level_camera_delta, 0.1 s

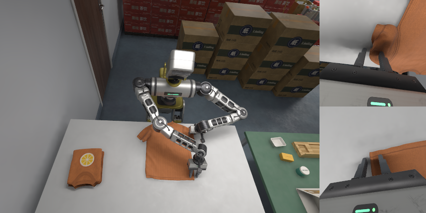R 324 1074 302, -4 90 -43, -100 -5 -2, 33. L 356 1074 610, -7 96 27, -100 -7 -2, 37. Base. Camera 1892, 8 78 62, 100 -10 0

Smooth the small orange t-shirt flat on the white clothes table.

R499502499500500500495 L499501501500500500495 B500500500
